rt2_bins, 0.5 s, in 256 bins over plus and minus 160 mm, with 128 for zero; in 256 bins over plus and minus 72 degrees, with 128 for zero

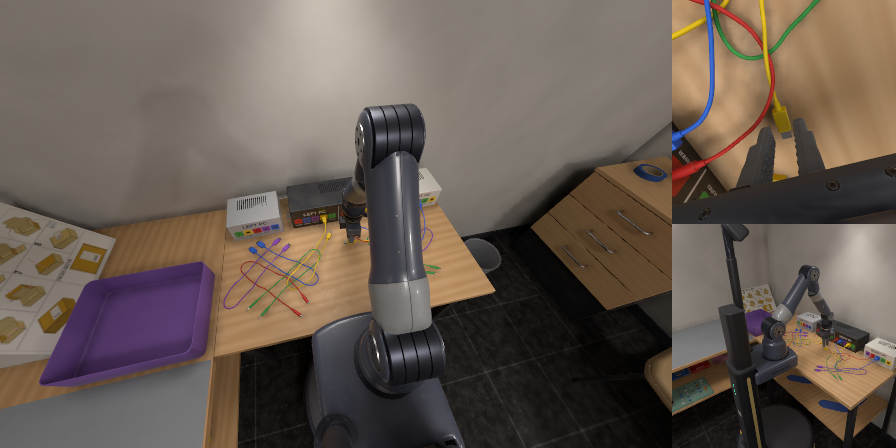R 481 -16 45, 0 1 -100, -99 12 0, 22. Base. Head -12 53. Camera 14 139 770, 59 -12 -80, -20 -98 0

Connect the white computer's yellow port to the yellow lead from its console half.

0 128 127 118 127 128 125 205 128 128 128 128 128
